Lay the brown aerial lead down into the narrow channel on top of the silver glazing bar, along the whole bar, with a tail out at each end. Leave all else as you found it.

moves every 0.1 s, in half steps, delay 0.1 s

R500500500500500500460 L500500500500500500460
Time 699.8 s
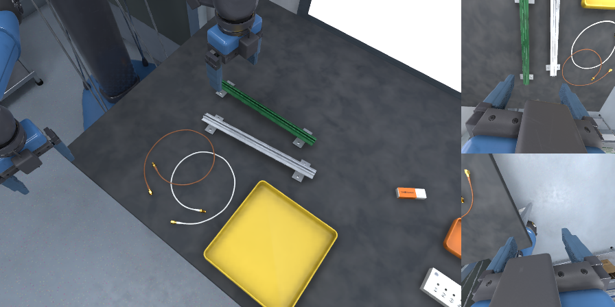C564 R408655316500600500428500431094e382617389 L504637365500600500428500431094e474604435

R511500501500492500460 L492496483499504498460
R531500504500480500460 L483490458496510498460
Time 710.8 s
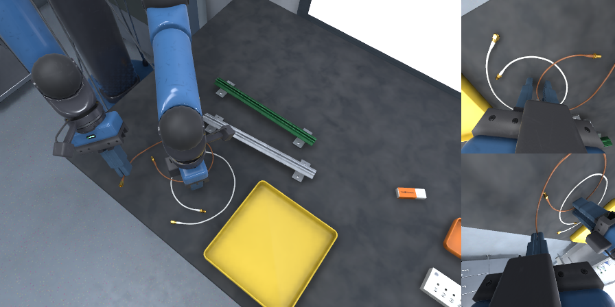C564 R447661318531587461595472513001e393667385 L482676319500600500465500594024e468616398

hold
hold
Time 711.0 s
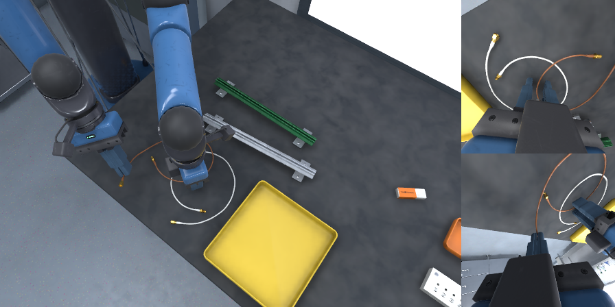C564 R447661318531587461595472513001e393667385 L482676319500600500465500594024e468616398

L500502500500500500476
hold
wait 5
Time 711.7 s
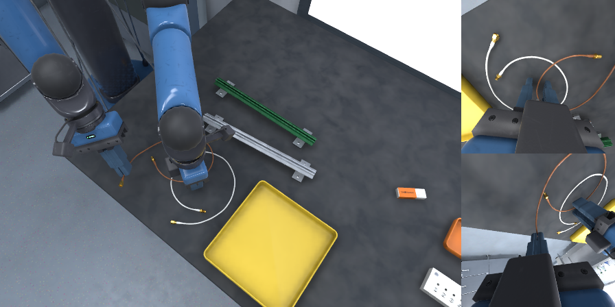C564 R447661318531587461595472513001e393667385 L482676319500600500465500594024e468615398

hold
hold
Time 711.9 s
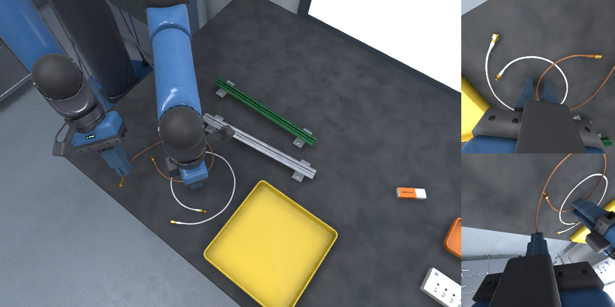C564 R447661318531587461595472513001e393667385 L482676319500600500465500594014e468615398

hold
hold
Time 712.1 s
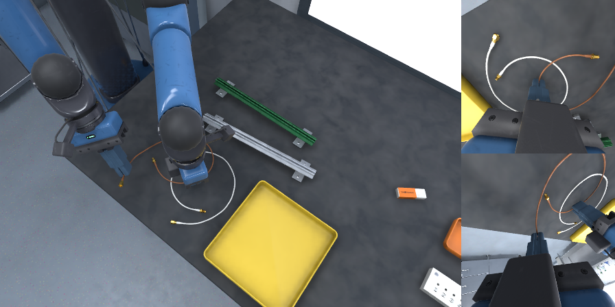C564 R446661318531587461595472513001e393667385 L482676319500600500465500594001e468615398

hold
L498498501
L498472501
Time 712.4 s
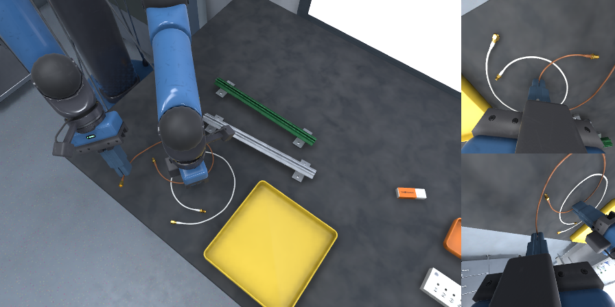C564 R447661318531587461595472513001e393667385 L482676319500600500465500594001e468615398

R501498502500502497500 L500440500
R501498502502508493500 L502414499497500500500
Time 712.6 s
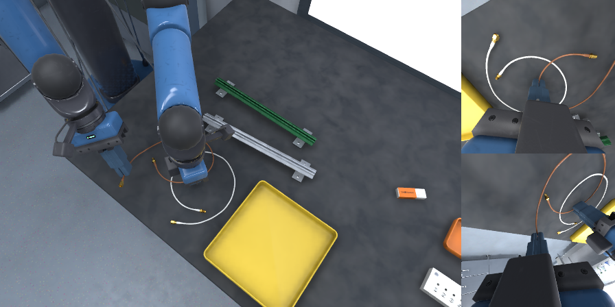C564 R447661318531587461595472513001e393667385 L481675319500600500465500594001e468616398

R500498500506516488500 L504400499494500499500
R501492502511530479500 L509392498490498497500
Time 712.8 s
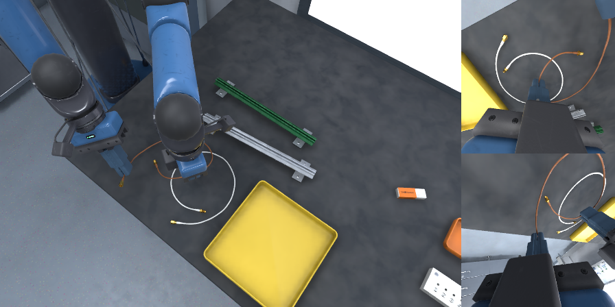C564 R447661318532586461595469510001e393667385 L482664319500600499465501594001e468616398

R504486505518542468500 L516392498485494497500
R510478513526550462500 L528402496479478499500
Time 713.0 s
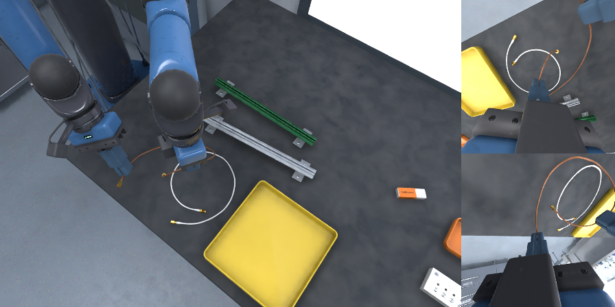C564 R447660318535585461592462498001e392667386 L483652319501600495464505593001e469615398

R516472518532554460500 L538414496476458501500
R522474526535550463500 L545434496478442507500
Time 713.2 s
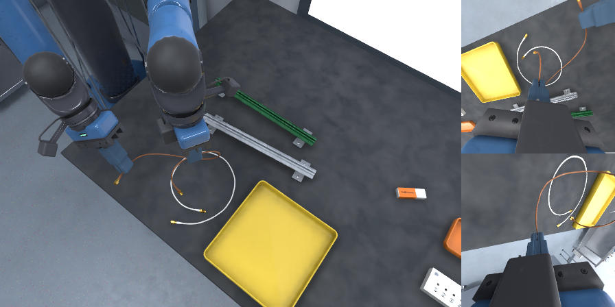C564 R448658320540584462583450477001e392667386 L485641318503599487457513590001e470615398

R526480533534546466500 L552452495481432512500
R529484541535546470500 L559466498484428515500
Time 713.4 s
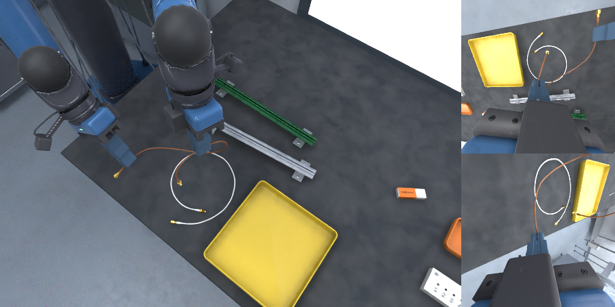C564 R450655322545582465569443454001e392667385 L490633318504598478439519577001e472615399

R531488547538544471500 L566474500486428518500
R536492550541544474500 L574484501490428520500
